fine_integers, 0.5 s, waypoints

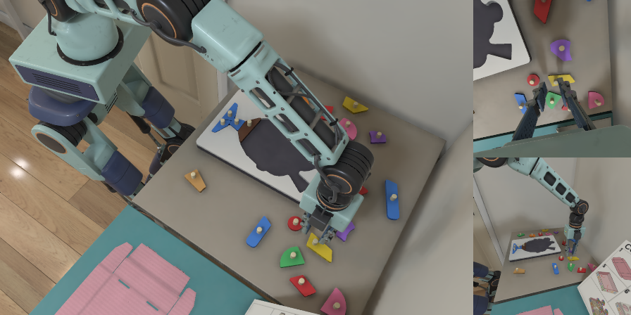R 631 -209 812, 0 1 -100, 96 -29 0, 29. Base. Camera 563 -558 1634, -16 49 -86, 95 31 0
63144,-20865,81250,-25155,-18702,-25,2950,0,0,0

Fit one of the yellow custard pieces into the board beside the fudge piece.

63774,-21497,79714,-25341,-18608,-87,2950,-10,11,0
